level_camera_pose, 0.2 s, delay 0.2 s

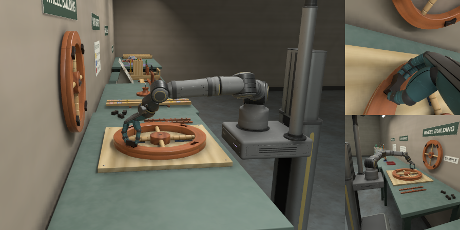R -148 392 1108, -5 98 -17, -83 5 56, 34, tips 13 14 104, 18 61 105, 3 61 106. Base. Camera 463, 0 26 97, 100 -1 0
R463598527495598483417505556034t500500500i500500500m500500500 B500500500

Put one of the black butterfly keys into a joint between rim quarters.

R464599528490599487417499556019t502525494i500485496m500491497
